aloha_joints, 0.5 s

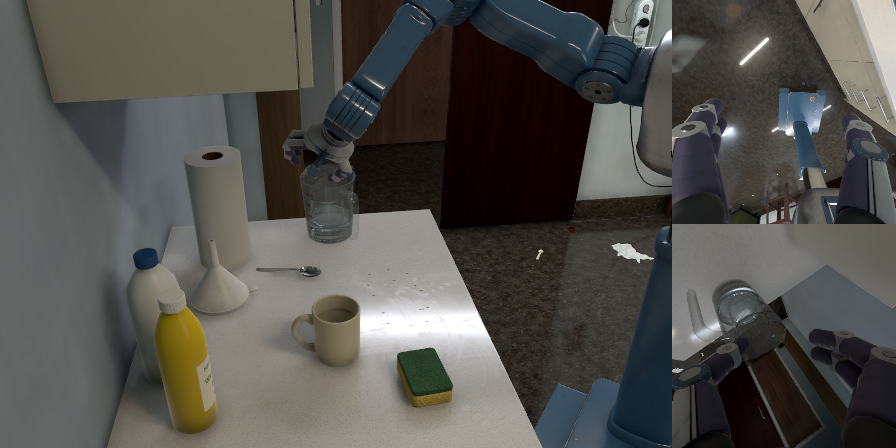R joints 147 53 86 -93 -83 83, 430 -674 210, -32 -64 -70, 41 -76 51, 65, tips 0 -48 145, 12 33 134, -12 37 138. L joints 161 0 85 0 -75 90, 547 225 384, 0 0 -100, 0 -100 0, 126, tips 0 75 145, 12 -74 147, -12 -74 147. Torso joints 829. Camera 1310 17 707, -70 -51 -49, -57 82 -3
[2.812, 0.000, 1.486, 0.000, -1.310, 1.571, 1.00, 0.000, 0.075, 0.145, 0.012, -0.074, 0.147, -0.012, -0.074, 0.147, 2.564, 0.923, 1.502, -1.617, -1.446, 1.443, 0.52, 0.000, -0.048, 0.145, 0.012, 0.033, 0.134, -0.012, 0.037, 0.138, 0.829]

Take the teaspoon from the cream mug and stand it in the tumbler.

[2.811, 0.000, 1.485, 0.000, -1.310, 1.571, 1.00, 0.000, 0.075, 0.145, 0.012, -0.074, 0.147, -0.012, -0.074, 0.147, 2.491, 0.977, 1.470, -1.678, -1.170, 1.136, 0.26, 0.000, -0.028, 0.130, 0.012, 0.020, 0.131, -0.012, 0.022, 0.131, 0.829]
